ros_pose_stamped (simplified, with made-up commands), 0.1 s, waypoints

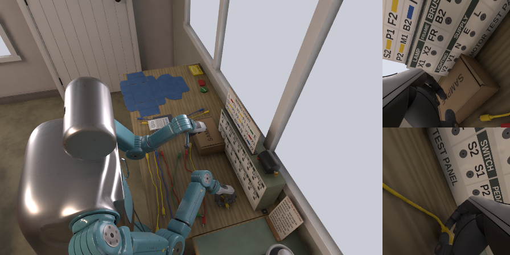R 551 -74 763, 4 -42 -91, 100 5 2, 0, tips 18 35 105, 18 58 107, 6 43 71. L 504 269 893, -6 42 -91, -98 -18 -2, 13, tips 17 -27 106, 17 -66 108, 6 -44 74. Base. Camera 222 -491 1800, 22 65 -73, 95 -30 3
right_pose: {position: {x: 0.5511, y: -0.0741, z: 0.7632}, orientation: {x: 0.676, y: 0.706, z: -0.142, w: 0.161}}
right_gripper: {position: 0.0004}
right_thumb: {thumb_x: 0.0181, thumb_y: 0.0352, thumb_z: 0.1051}
right_index: {index_x: 0.0185, index_y: 0.0579, index_z: 0.1067}
right_middle: {middle_x: 0.0063, middle_y: 0.0434, middle_z: 0.0710}
left_pose: {position: {x: 0.5037, y: 0.2694, z: 0.8931}, orientation: {x: -0.752, y: 0.622, z: 0.161, w: 0.144}}
left_gripper: {position: 0.0126}
left_thumb: {thumb_x: 0.0171, thumb_y: -0.0275, thumb_z: 0.1063}
left_index: {index_x: 0.0173, index_y: -0.0664, index_z: 0.1079}
left_middle: {middle_x: 0.0063, middle_y: -0.0438, middle_z: 0.0740}
base: {forward: 0.0000, left: 0.0000, turn_left: 0.000}

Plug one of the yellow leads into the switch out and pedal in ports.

right_pose: {position: {x: 0.5534, y: -0.0922, z: 0.7701}, orientation: {x: 0.675, y: 0.705, z: -0.146, w: 0.163}}
right_gripper: {position: 0.0005}
right_thumb: {thumb_x: 0.0189, thumb_y: 0.0441, thumb_z: 0.1011}
right_index: {index_x: 0.0205, index_y: 0.0482, index_z: 0.1024}
right_middle: {middle_x: 0.0063, middle_y: 0.0434, middle_z: 0.0689}
left_pose: {position: {x: 0.5032, y: 0.2528, z: 0.8797}, orientation: {x: -0.751, y: 0.625, z: 0.156, w: 0.144}}
left_gripper: {position: 0.0127}
left_thumb: {thumb_x: 0.0171, thumb_y: -0.0272, thumb_z: 0.1064}
left_index: {index_x: 0.0176, index_y: -0.0661, index_z: 0.1082}
left_middle: {middle_x: 0.0062, middle_y: -0.0438, middle_z: 0.0744}
base: {forward: 0.0002, left: -0.0003, turn_left: 0.000}
